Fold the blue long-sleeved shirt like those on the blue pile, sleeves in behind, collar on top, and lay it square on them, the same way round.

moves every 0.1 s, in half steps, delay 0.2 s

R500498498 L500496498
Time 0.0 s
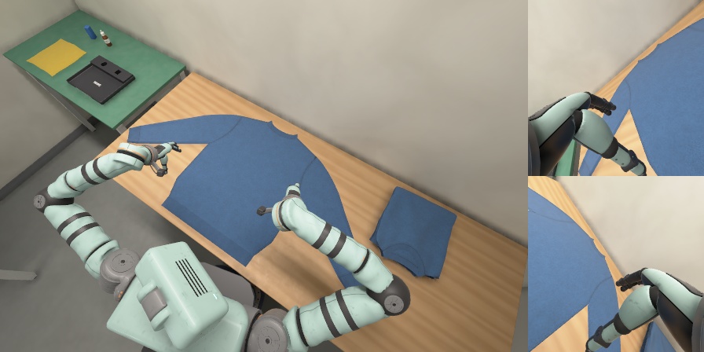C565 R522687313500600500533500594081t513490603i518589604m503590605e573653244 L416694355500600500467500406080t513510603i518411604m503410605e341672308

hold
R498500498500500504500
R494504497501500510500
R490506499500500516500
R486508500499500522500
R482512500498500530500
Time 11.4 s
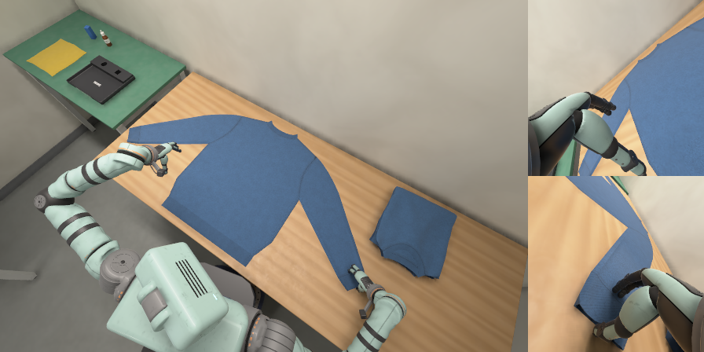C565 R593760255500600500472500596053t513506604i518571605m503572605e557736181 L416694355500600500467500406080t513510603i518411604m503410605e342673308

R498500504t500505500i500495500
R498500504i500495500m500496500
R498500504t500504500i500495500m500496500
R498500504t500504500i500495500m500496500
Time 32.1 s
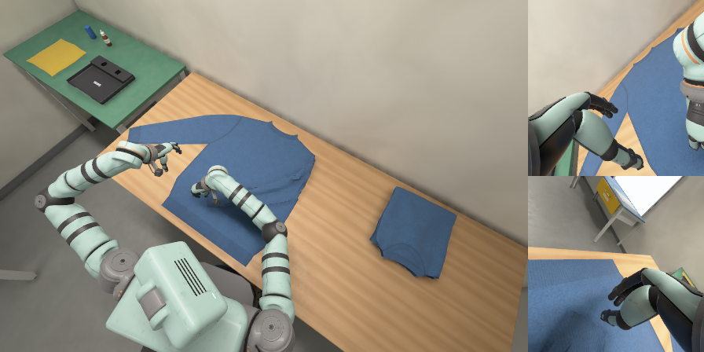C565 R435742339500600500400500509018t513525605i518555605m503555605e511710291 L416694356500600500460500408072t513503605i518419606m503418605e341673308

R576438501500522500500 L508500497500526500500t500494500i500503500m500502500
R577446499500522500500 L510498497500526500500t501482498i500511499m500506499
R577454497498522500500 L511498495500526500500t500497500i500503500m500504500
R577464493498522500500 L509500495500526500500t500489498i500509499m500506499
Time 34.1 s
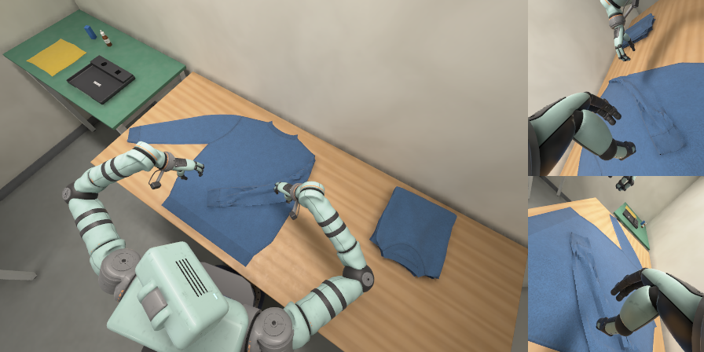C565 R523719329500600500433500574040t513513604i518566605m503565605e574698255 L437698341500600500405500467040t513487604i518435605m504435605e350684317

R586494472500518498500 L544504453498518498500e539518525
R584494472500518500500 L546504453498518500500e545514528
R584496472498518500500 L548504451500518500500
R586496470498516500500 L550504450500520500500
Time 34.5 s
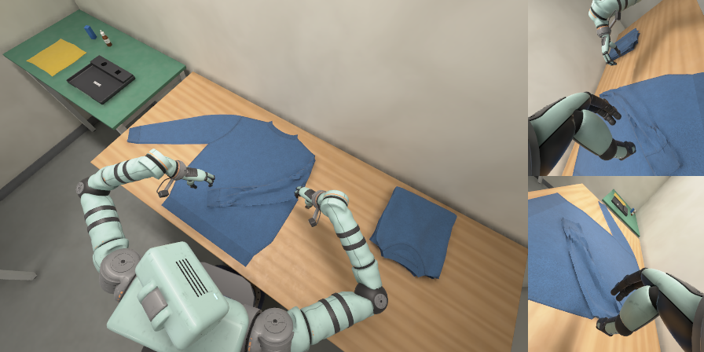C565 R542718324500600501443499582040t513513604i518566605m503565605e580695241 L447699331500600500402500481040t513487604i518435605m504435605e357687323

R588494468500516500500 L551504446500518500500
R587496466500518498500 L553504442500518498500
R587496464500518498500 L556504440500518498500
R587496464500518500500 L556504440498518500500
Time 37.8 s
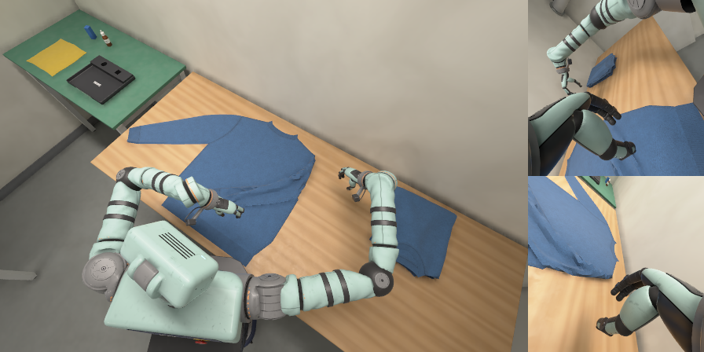C565 R584717344500600500461500592040t513513604i518566605m503565605e580682252 L472705307500600499400500504040t513487604i518435605m504435605e385689332

B507503527
hold
hold
hold
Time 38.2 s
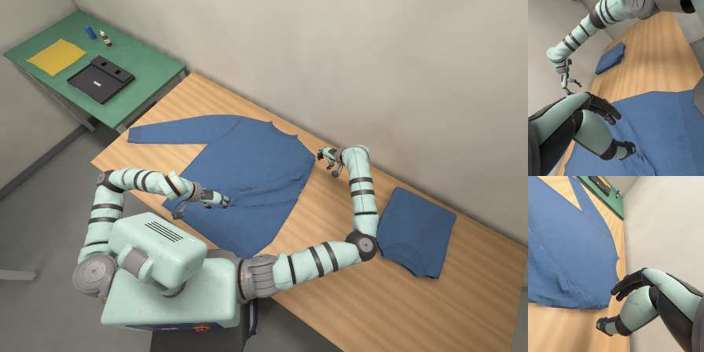C565 R565717367500600500449500586040t513513604i518566605m503565605e574682275 L459704315500600500400500490040t513487604i518435605m504435605e371688329

hold
hold
hold
hold
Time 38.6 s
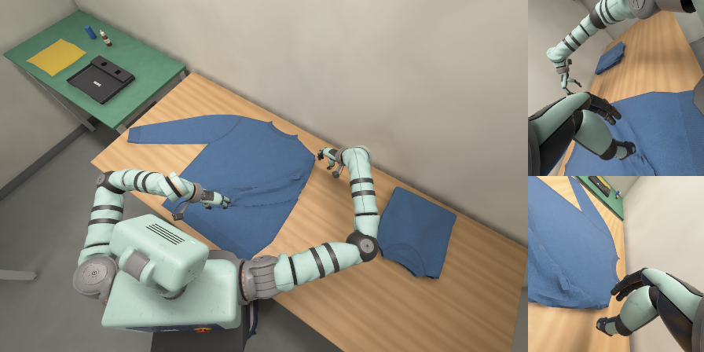C565 R566717366500600500449500586040t513513604i518566605m503565605e574682276 L460704314500600500400500490040t513487604i518435605m504435605e370688329

hold
hold
hold
B498500502
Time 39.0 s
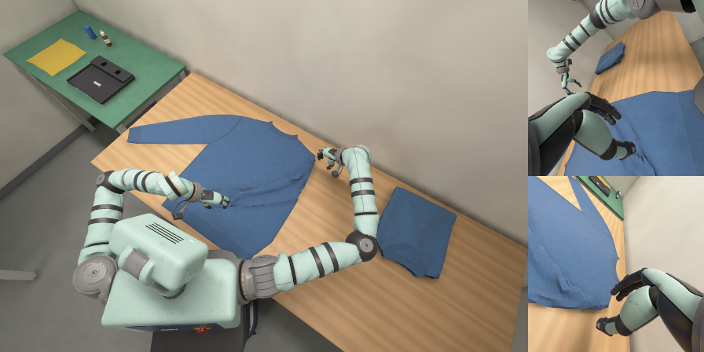C565 R565717367500600500449500586040t513513604i518566605m503565605e574682276 L459704314500600500400500490040t513487604i518435605m504435605e370688329

B490500513
B477500529
B467499540
B466499540
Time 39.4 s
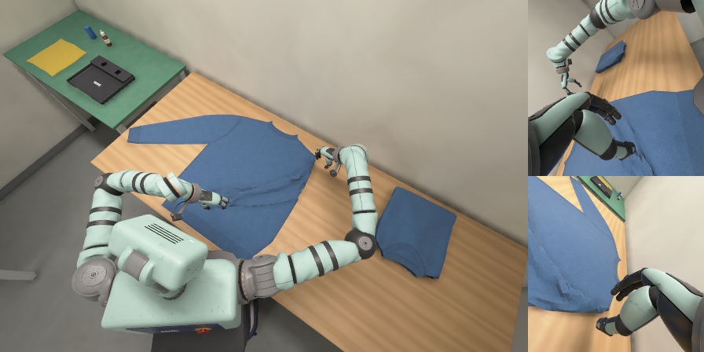C565 R562718368500600499446501584040t513513604i518566605m503565605e574682276 L458705313500600499401500487040t513487604i518435605m504435605e369688326

B476500529
hold
hold
hold
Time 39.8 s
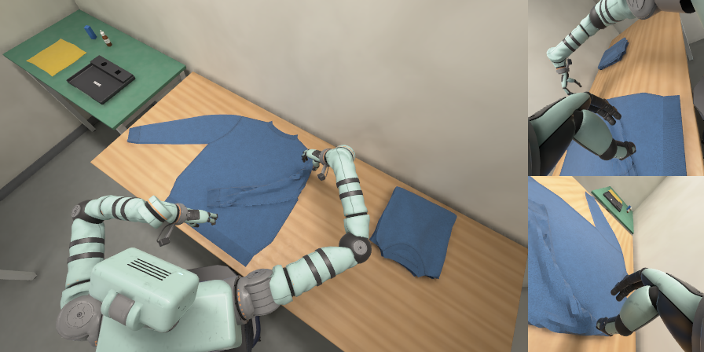C565 R549716363500600501438499579040t513513604i518566605m503565605e569682277 L450703298500600501403501478040t513487604i518435605m504435605e360688304

hold
hold
hold
hold
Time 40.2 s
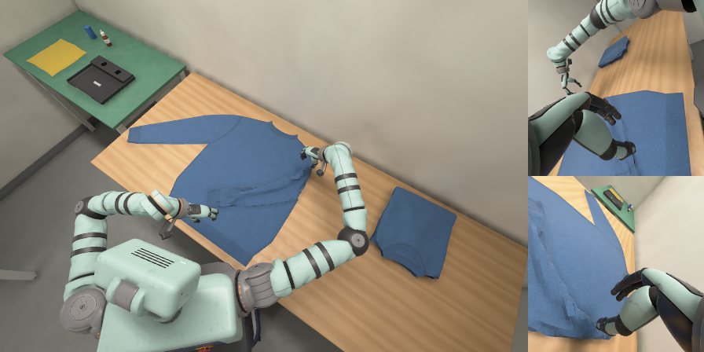C565 R549718368500600499438500579040t513513604i518566605m503565605e569683278 L450705302500600499403500478040t513487604i518435605m504435605e360689304

hold
hold
hold
R502496502502498500500 L509500489500504500500
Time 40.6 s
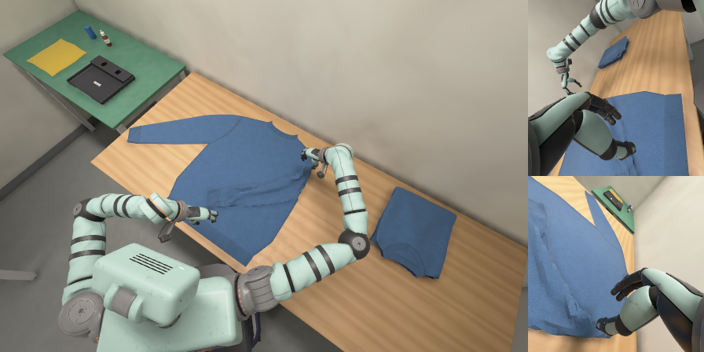C565 R549717366500600500438500579040t513513604i518566605m503565605e569683277 L450704301500600500403500478040t513487604i518435605m504435605e360689304

R507500509502496498500 L524504483500510500500
R514506518502496498500 L537510478502514500500
R517512526504494498500 L547516476502518502500
R516516530506492497500 L554522472500522502500
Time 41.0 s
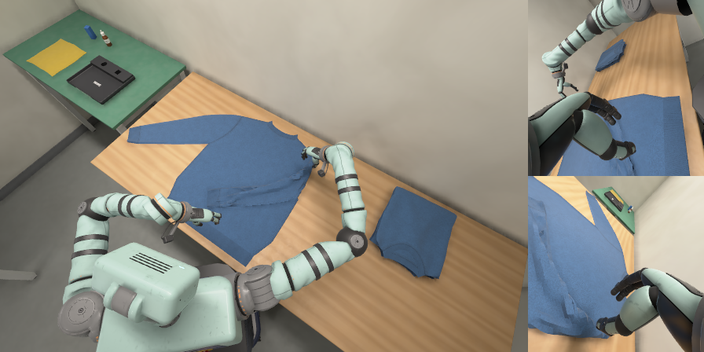C565 R550718368500600501437500578040t513513604i518566605m503565605e568684279 L454705299500600500402500483040t513487604i518435605m504435605e363689305

R518516530506492497500 L554528466500524502500
R517518528506492497500 L551530466500524500500e560536501
R515520526506492497500 L548532468502524500500e557538497
R515522526506492497500 L546534469502524500500e553536494
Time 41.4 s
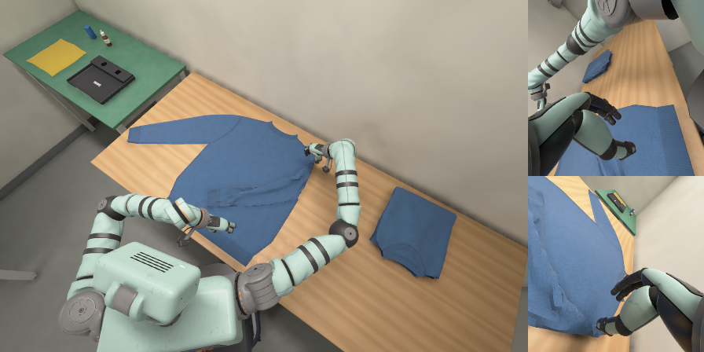C565 R555722376501600504432498574040t513513604i518566605m503565605e565690286 L466712293498600500400498500040t513487604i518435605m504435605e375692307

R515524524507492495500 L544536469500524500500
R512526520507490495500 L540538471500524500500
R510526517506490497500 L535540474502524502500
R508528515506492497500 L531540476502524502500
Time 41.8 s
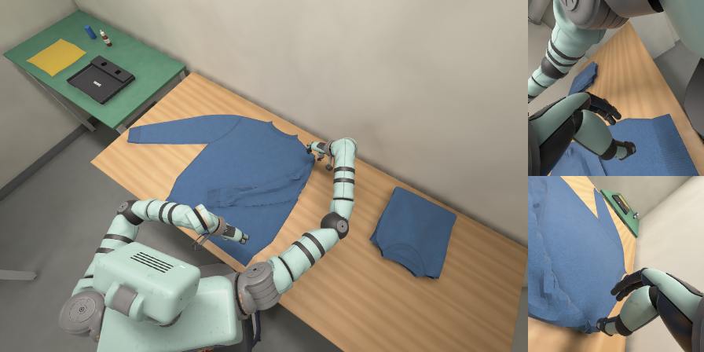C565 R558728382503600509427496569040t513513604i518566605m503565605e560695293 L477720287497600501402497518040t513487604i518435605m504435605e387699306

R508528513506492497500 L529542475500524500500
R507528509504492497500 L525544477500522500500
R505530507504492497500 L523546479502522500500
R503534506504492497500 L519550480502520500500e519508492
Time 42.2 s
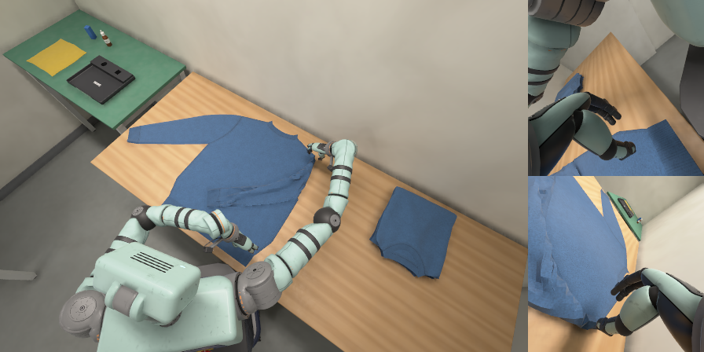C565 R561736386504599513423494563040t513513604i518566605m503565605e555698299 L484730282495600502407495536040t513487604i518435605m504435605e396706303

R503538504504492498500 L515552480500516500500e512490499
R502536502504492498500 L508552481500514500500e510494499
R500532500504494498500 L504548482502514500500e510500497
R498524498502496498500 L502538486502512500500e508502497
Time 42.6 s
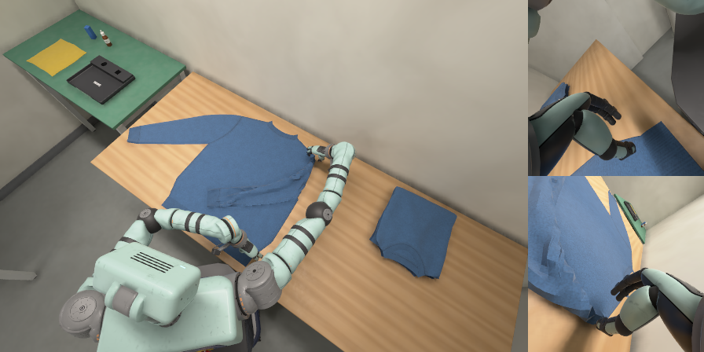C565 R563744388504599517419493558040t513513604i518566605m503565605e549699305 L488742278495600503413494549040t513487604i518435605m504435605e400708301

R495514493502496498500 L501526490500508500500e506502499
R493504493e487496508 L499512494
hold
hold
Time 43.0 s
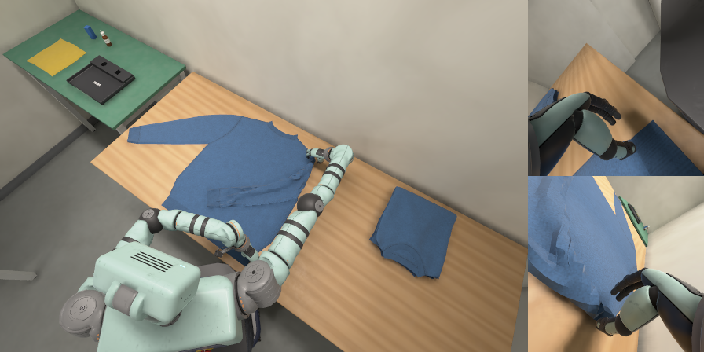C565 R563750389503598519416493554040t513513604i518566605m503565605e542697311 L489750276494600504417493555040t513487604i518435605m504435605e402708301

hold
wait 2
R497500494500500498500t500496500i500504500m500504500e514520486 L498500498e502494500
R495504491502500498500e530538469 L498504498e502490502
R495508487504500498500e533544462 L496508498e500492502
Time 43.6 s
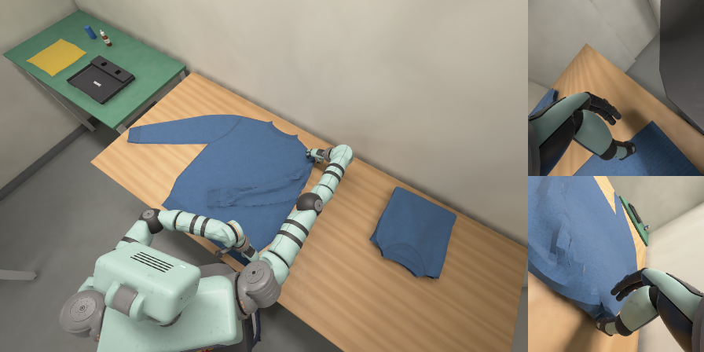C565 R563750389504598519416493554040t513513604i518566605m503565605e541696312 L489750276495600504417493555040t513487604i518435605m504435605e402708301

R494510485506500497500e531540461 L495512495e498494502
R494512487507500495500e524534467 L495514495e498496502
R494512487508500497500e515528474 L494516497e500498500
R493514491506500499500e506520485 L496518498e502498500
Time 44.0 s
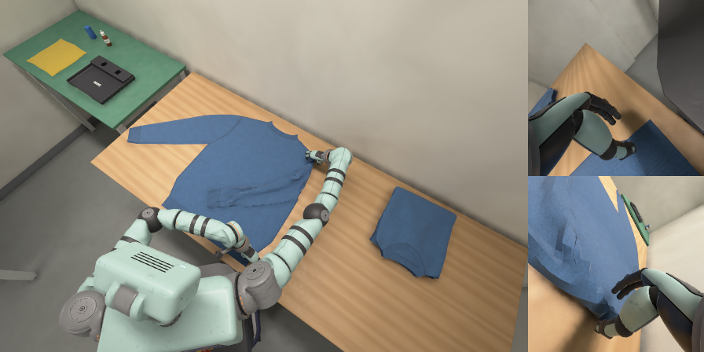C565 R563753388506598521416494554048t512509604i518570605m503569605e549705304 L489753275495600504417493555040t513487604i518435605m504435605e402706302

R495516493504500498500 L498518498e504496500
R497516496 L498516498e504498500
R498510498 L498512498e504496498
R497506496 L498510498e504494500
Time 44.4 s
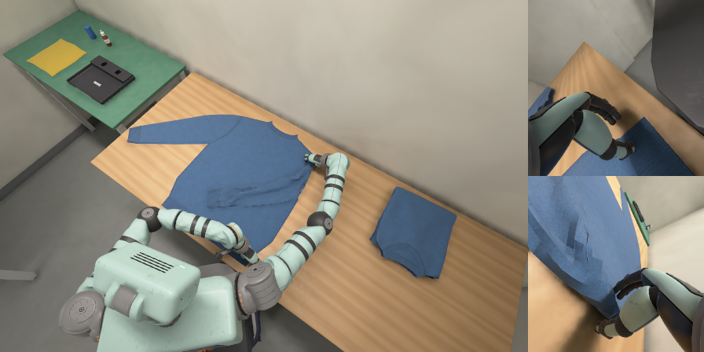C565 R562757387508596525416493554048t512509604i518570605m503569605e552710299 L488757275495600504417493555040t513487604i518435605m504435605e401705302

R497502496 L498506498e504492500
L498502498
hold
Rt501500500 Li500499500
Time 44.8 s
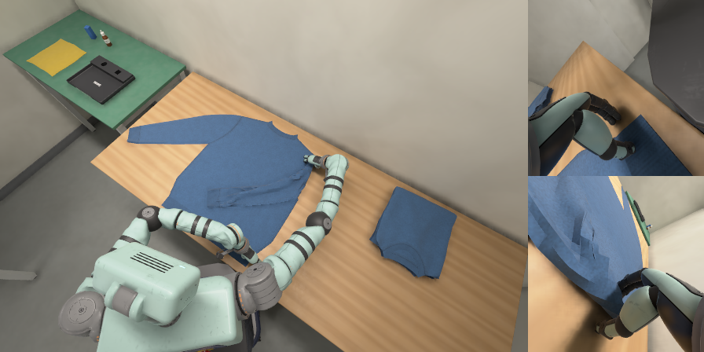C565 R562759387508596525416493554048t512509604i518570605m503569605e551710299 L488759275495600504417494555039t513487604i517435605m504435605e402704302

Li500498501
Rt501504500i500497500m500497500 Lt500496500i500501501m500502501
R496500498t501506500i500495500m500495500 L496502500t500495500i500504500m500504500
R494500499i500495500m500495500 L494502501t500495500i500505500m500505500
R492500501i500495500m500495500 L492502503t500495500m500505500
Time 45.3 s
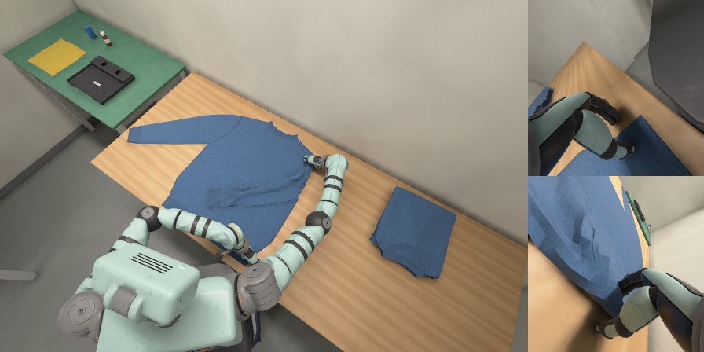C565 R562759387509596525416493554046t512509604i518568605m503568605e550710300 L488759275495600503417494555037t513486604i517436605m504436605e402703302

R492500501t501505500i500495500m500495500 L492502503t500496500m500505500
R492500501i500495500m500495500 L492502503t500496500i500505500m500505500
R492500501t501505500i500495500m500495500 L491502505t500496500i500505500m500505500
R492500501i500495500m500495500 L491502505t500496500i500506500m500505500
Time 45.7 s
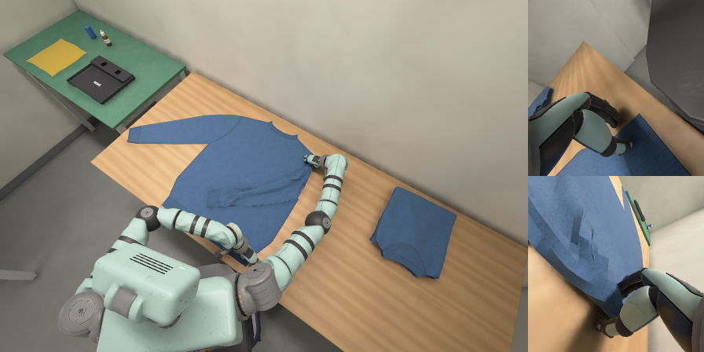C565 R561759388509596525416493554038t511512604i518562605m503561605e550710300 L487759276495600503417494555028t513481605i517438605m504442605e401704302

R492500499t502505500i500495500m500495500 L492502503t500496500i500506500m500505500
R492500499t502505500i500495500m500494500 L494502503t500496500i500506500m500505500
R494500501t502505500i500494500m500494500 L494502503t500496500i500507500m500505500
R492500501t502506500i500494500m500494500 L492502503t500496500i500507499m500505500
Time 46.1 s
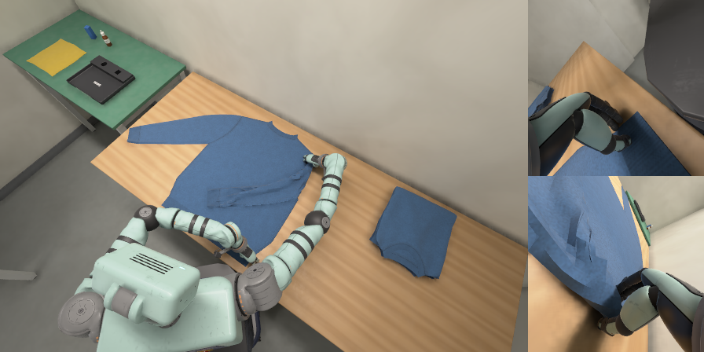C565 R560759388508596525416493554029t511514604i517557605m503556605e549710300 L486759276495600503417494555019t513476605i517442606m504448605e400704303

R492500499i500494500m500494500 L492502503t500495500i500508499m500505500
R494500499t501506500i500494500m500494500 L492502503t500496500i500507499m500505500
R494500499t501506500i500494500m500494500 L494502503t500496500i500505500m500505500
R494500499t501506500i500493500m500494500 Lt500496500i500505500m500505500
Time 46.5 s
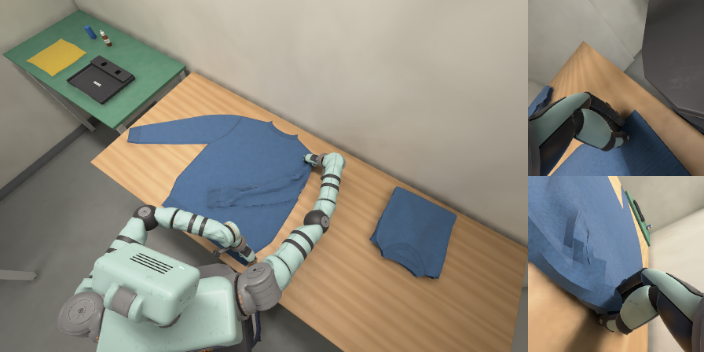C565 R559759389508596525416493554018t512519604i517551606m503548606e549711301 L485760277495600503417494555007t513471605i517449605m504454605e399704303

R494500499t500506500i500493499m500494499 Lt500496500i500505500m500506500
R494500499t500505500i501493498m500494499 Lt500495500i500506500m500506500
R494500499t500506500i501493498 Lt500494500i500506499
Rt500506500 L496502500t500499499i500507498
